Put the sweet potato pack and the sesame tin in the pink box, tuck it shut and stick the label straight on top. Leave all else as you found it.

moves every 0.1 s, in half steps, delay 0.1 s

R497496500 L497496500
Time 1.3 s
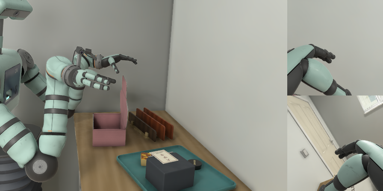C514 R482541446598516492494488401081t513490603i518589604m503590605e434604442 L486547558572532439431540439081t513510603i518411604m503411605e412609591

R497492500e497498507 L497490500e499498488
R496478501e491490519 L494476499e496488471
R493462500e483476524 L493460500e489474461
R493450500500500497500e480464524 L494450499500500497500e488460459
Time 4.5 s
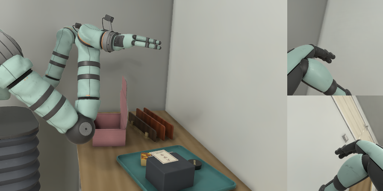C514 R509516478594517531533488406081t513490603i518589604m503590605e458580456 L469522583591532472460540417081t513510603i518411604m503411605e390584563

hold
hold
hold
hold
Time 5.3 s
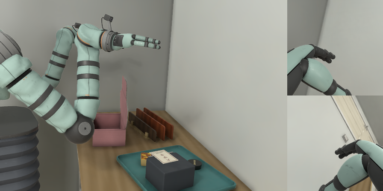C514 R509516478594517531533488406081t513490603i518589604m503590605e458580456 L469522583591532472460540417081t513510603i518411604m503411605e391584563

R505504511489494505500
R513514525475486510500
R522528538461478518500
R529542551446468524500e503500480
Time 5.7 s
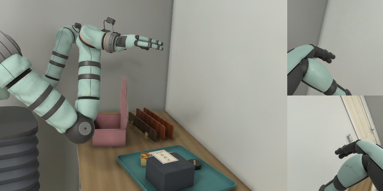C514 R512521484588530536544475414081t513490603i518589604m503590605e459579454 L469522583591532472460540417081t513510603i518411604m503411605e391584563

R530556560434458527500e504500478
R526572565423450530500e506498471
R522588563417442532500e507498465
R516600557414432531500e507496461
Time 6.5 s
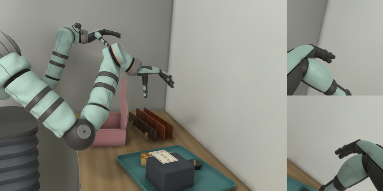C514 R518561505535593513587462531081t513490603i518589604m503590605e461578441 L469522583591532472460540417081t513510603i518411604m503411605e391584563

R480592502449410519500e506488457
R478578493462414515500e505486459
R477564489474420511500
R481550487487428509500
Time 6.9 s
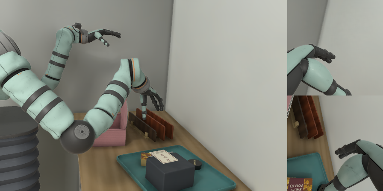C514 R514582505522598496549493587081t513490603i518589604m503590605e463576431 L469522583591532472460540417081t513510603i518411604m503411605e391584563

R486538488495438506500e501488470
R489528488500450503500e501488474
R490518490504462502500e501490480
R493510493506472501500e501492484
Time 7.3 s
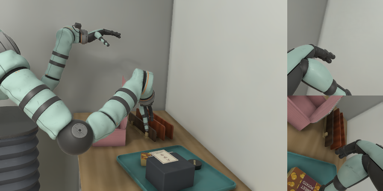C514 R511590502519598501508498600081t513490603i518589604m503590605e463573425 L469522583590532472460540417081t513510603i518411604m503411605e391584563

R497504495504482499500e501496492
R498500497502490499500
hold
hold
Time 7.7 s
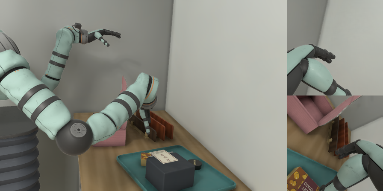C514 R511592501519598506495495600081t513490603i518589604m503590605e463572422 L469522583590532472460540417081t513510603i518411604m503411605e391584563

hold
hold
R496496501
R494494502
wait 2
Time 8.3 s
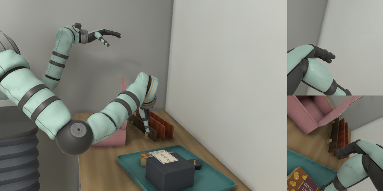C514 R511591501519598506495495600081t513490603i518589604m503590605e463572422 L469522583591532472460540417081t513510603i518411604m503411605e391584563

R497500500
R501522502t500505501i500495501m500495500
R507548503
R513566501i500495501m500495500
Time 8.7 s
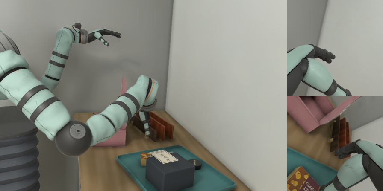C514 R511595501519598506495495600081t513492604i518586605m503587605e462573422 L469522583591532472460540417081t513510603i518411604m503411605e391584563

R519574496502502499500t500505501m500499500
R525572494t500501500m500498500
R527564493
R525554494m500499500
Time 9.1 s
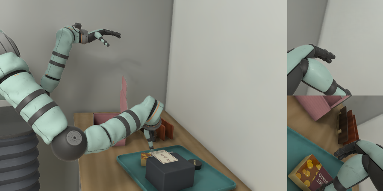C514 R517612501519598506496494600075t513496605i518583606m503584605e459578426 L469522583591532472460540417081t513510603i518411604m503411605e391584563

R520542498
R514528500
R510516500
R503506500
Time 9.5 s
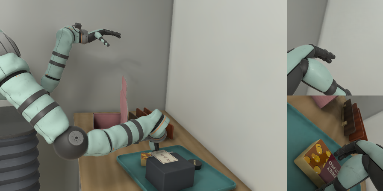C514 R521621500519598506496494600075t513495604i518583606m504583605e458579430 L469522583591532472460540417081t513510603i518411604m503411605e391584563

hold
R497496500
hold
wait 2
R500498500t500506500i500495500m500494500 L502516503506512508500t500495501i500505501m500506500e480498548
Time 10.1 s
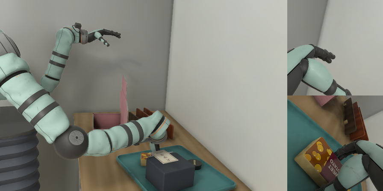C514 R522622500519598506496494600075t513495604i518583606m504583605e459579431 L469522583591532472460540417081t513510603i518411604m503411605e391584563

R500500500t500512500i500490500m500489500 L512534506511526519500t500489501i500511501m500511500e459490601
R500500503t500512500i500490500m500488500 L515550511514536527500t500489501i500512501m500512500e455476613
Rt500511500i500490500m500489500 L518562514516542533500t500488500i500511500m500512500
Rt499500500i500497500m500495500 L521566512518546536500t500489500i500511500m500512500
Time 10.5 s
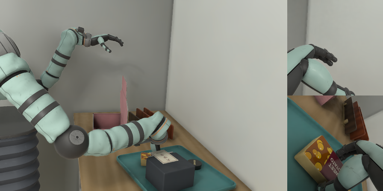C514 R522622500519598506496494600054t513506604i518572606m504572605e459579431 L473534584573552456434537435062t513498605i518424606m503423605e382580584

Rt500503500i500501500m500500499 L523566508521548537500t500489500i500511500m500512500
Rt500509500i500499500m500499500 L522566507520548535500t500488500i500511500m500512500
R497494500t501515500i500496500m500498500 L522562507519546533500t500489500i500512500m500512500
R494480502t501514499i500493500m500496500 L519552506516538530500t500490500i500511500m500511500
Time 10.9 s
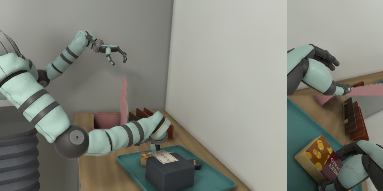C514 R522622500519598506496494600053t513507605i518573606m503573605e459579431 L477550585538574445408523468034t513485605i518438606m504438605e383570595

R489466505t500512499m500494499 L513540505513530522500t500491500i500506500m500505500
R474450509500504500500i500492500 L504520502506516513500t500497500i500504500m500504500
R458438510501510502500e492502481 L498504501t500499500m500501500
R438432512500516500500e484508477 Lt500497499i500504499m500503499
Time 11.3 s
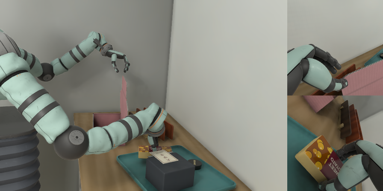C514 R518614502519598506499495600052t513508605i518572606m503573605e459579429 L479556586521581445402514483021t513478605i518445606m504444605e386565597

R423428516500524500500 L494496499502500499500t500498500i500501500m500501500
R412428521501528502500
R406430527501532502500
R405434533498536501500e494512519 Li500499500
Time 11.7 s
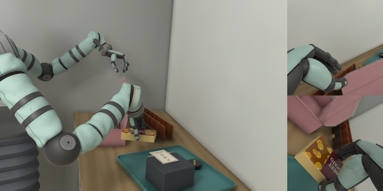C514 R498597506520598501521494598052t513508605i518572606m503573605e454581423 L478556586521581446403514483018t513476605i518446606m504446605e386565597

R406436540498538501500e498516546
R407442549501540502500e502516572
R408452558501544502500e499518602
R416462572498550501500e481522636
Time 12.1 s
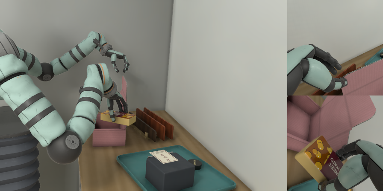C514 R481587514519598496547495588052t513508605i518572606m503573605e454583432 L479556586521581446403514483018t513477605i518445606m504446605e386565597

R424474583498552501500e458520655
R435490595500554500500e451506645
R448504603502554499500e444492633
R466520605502550499500e457476612
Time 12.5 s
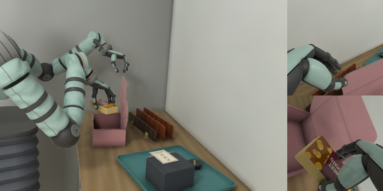C514 R464583537515598488581495558052t513508605i518572606m503573605e442587470 L478556586521581446403514483018t513477605i518445606m504446605e386565597

R481536604500546500500e492454592
R495548599500542500500e527432579
R506552594503540500500e540416574
R511548578503532500500e533414567
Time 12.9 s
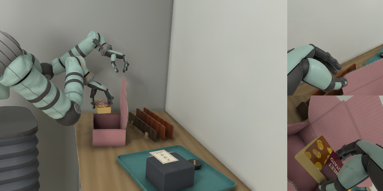C514 R461592557511598483595495532052t513508605i518572606m503573605e442578485 L478556586522581446403514483018t513477605i518445606m504446605e386565597

R513536557503524500500e518422556
R510518527504514502500e508452531
Re506484508
hold
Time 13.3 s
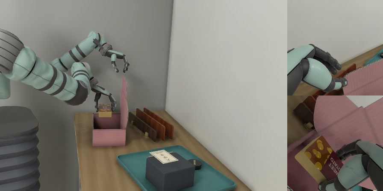C514 R463599568509598482598494517052t513508605i518572606m503573605e445563497 L478556587522581446403514483018t513477605i518445606m504446605e386565597

hold
hold
hold
R500498497
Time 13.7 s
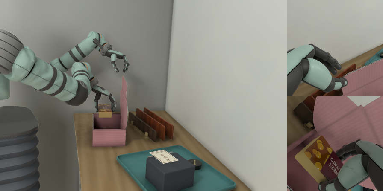C514 R463599568508598482598495517052t513508605i518572606m503573605e446563497 L479556586522581446403514483018t513477605i518445606m504446605e386565597

R504498495 L499494496
R503496493
hold
hold
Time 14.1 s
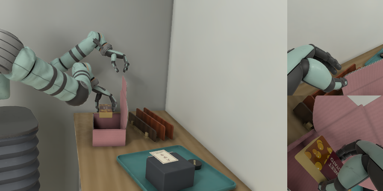C514 R464599567508598483598495517052t513508605i518572606m503573605e446563496 L479555586522581446403514483018t513477605i518445606m504446605e386565597

hold
R504522499e511486502
R513550501e520476503
R516566498500500500500e516472508
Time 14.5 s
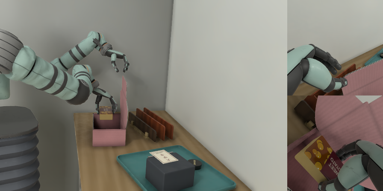C514 R465603568508598482598495517052t513508605i518572606m503573605e447562497 L478555586522581446403514483018t513477605i518445606m504446605e386565597

R515572497e505474514
R510566497e494480516 Le505502494
R503552498e487488516
R499536498e488496514
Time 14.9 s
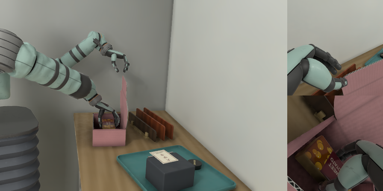C514 R468621568509598482598495517052t513508605i518572606m503573605e447556500 L479556586522581446403514483018t513477605i518445606m504446605e387565596

R498522497e490498510
hold
R499500496t502512499i499493499
hold
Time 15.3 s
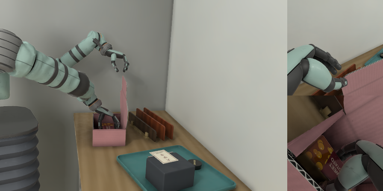C514 R468624568508598482598495517052t513508604i517572605m503572605e446556501 L478555586522581446403514483018t513477605i518445606m504446605e387565596

L500498497
Rt501509500i500495500m500497500
Rt500503500i500498500m500499500
R499498496t500499500i500501500m500501500
Rt500499500i500501500m500501500
Rt500499500i500502500m500502500
Rt500498500i500503500m500503500
R498492497t500494500i500506500m500506500
R498476497t500492500i500506500m500506500e510486500
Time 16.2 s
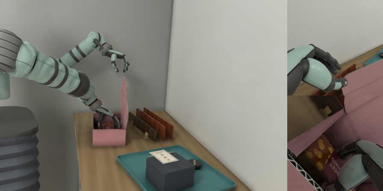C514 R468624568508598482598495517057t513505604i517574605m503575605e446556501 L479556586522581446403514483018t513477605i518445606m504446605e387565596

R495458496t500494500e522470499
R489438491e531466495
R483424483e538468485
R478428462e546474472
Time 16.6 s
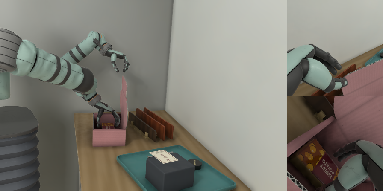C514 R466613567508598483598495517070t512497604i517580605m503580605e454549499 L479556586522581446403514483018t513477605i518445606m504446605e387565596

R478442437500502500500e553480457
R485464410502506499500e560486440
R495484389503508500500
R510494380503510500500
